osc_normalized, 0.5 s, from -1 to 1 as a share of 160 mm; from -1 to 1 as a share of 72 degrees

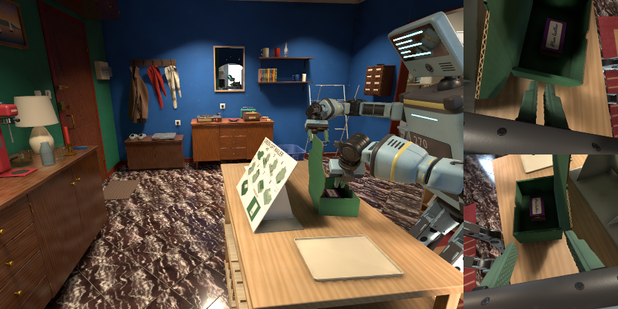R 494 -211 1059, -4 76 -65, 99 9 5, 70. L 490 172 978, -1 -55 -83, -100 1 1, 11. Base. Camera 786 1101 1351, 12 -95 -28, -99 -12 -1

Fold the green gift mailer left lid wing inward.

[0.320, 0.417, 0.060, 0.244, 0.042, -0.057, -0.26, 0.310, 0.398, 0.061, -0.331, 0.003, 0.006, 1.00, 0.000, 0.000, 0.000]
